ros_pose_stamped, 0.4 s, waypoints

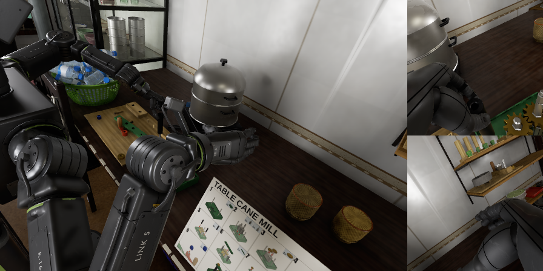R 341 -442 495, 81 48 -33, 53 -84 10, 81, tips 13 -10 103, 18 89 104, 3 90 105, -11 90 102, -24 88 86. L 514 -28 252, -11 -43 -90, -96 30 -2, 8, tips 13 -25 104, 13 -52 105, 6 -37 54, -9 -35 48, -19 -35 44. Base. Camera -3 -618 752, 66 46 -59, 65 -75 14
right_pose: {position: {x: 0.3405, y: -0.4417, z: 0.4954}, orientation: {x: -0.776, y: -0.255, z: -0.565, w: 0.121}}
right_gripper: {position: 0.0806}
right_thumb: {thumb_x: 0.0125, thumb_y: -0.0104, thumb_z: 0.1033}
right_index: {index_x: 0.0177, index_y: 0.0890, index_z: 0.1043}
right_middle: {middle_x: 0.0033, middle_y: 0.0896, middle_z: 0.1053}
right_ring: {ring_x: -0.0105, ring_y: 0.0899, ring_z: 0.1022}
right_little: {little_x: -0.0237, little_y: 0.0879, little_z: 0.0858}
left_pose: {position: {x: 0.5142, y: -0.0278, z: 0.2518}, orientation: {x: 0.576, y: -0.785, z: 0.143, w: 0.175}}
left_gripper: {position: 0.0076}
left_thumb: {thumb_x: 0.0134, thumb_y: -0.0245, thumb_z: 0.1042}
left_index: {index_x: 0.0128, index_y: -0.0520, index_z: 0.1054}
left_middle: {middle_x: 0.0056, middle_y: -0.0375, middle_z: 0.0539}
left_ring: {ring_x: -0.0085, ring_y: -0.0353, ring_z: 0.0483}
left_little: {little_x: -0.0185, little_y: -0.0347, little_z: 0.0440}
base: {forward: 0.0000, left: 0.0000, turn_left: 0.000}

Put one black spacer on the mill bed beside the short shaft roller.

right_pose: {position: {x: 0.3405, y: -0.4417, z: 0.4954}, orientation: {x: -0.775, y: -0.255, z: -0.565, w: 0.120}}
right_thumb: {thumb_x: 0.0125, thumb_y: -0.0103, thumb_z: 0.1033}
left_pose: {position: {x: 0.5137, y: -0.0280, z: 0.2411}, orientation: {x: 0.578, y: -0.785, z: 0.141, w: 0.171}}
left_gripper: {position: 0.0000}
left_thumb: {thumb_x: 0.0144, thumb_y: -0.0325, thumb_z: 0.1027}
left_index: {index_x: 0.0139, index_y: -0.0447, index_z: 0.1034}
left_middle: {middle_x: 0.0055, middle_y: -0.0376, middle_z: 0.0533}
left_ring: {ring_x: -0.0090, ring_y: -0.0358, ring_z: 0.0476}
left_little: {little_x: -0.0183, little_y: -0.0347, little_z: 0.0442}
